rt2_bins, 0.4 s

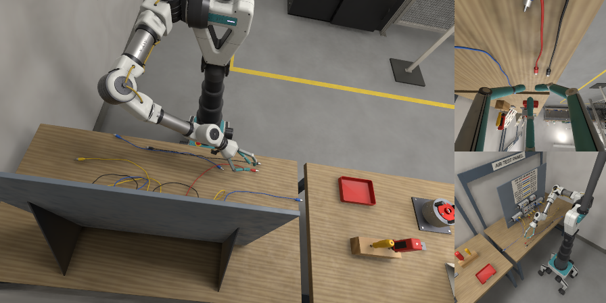R 422 228 893, 6 73 -68, -86 38 33, 25, tips 0 -19 199, 16 9 199, -16 9 199. Base. Camera 911 23 1964, -45 7 -89, -10 99 13

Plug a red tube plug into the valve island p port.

0 121 137 109 127 128 130 218 128 128 128 128 128 128 128 128 128 128 128 128
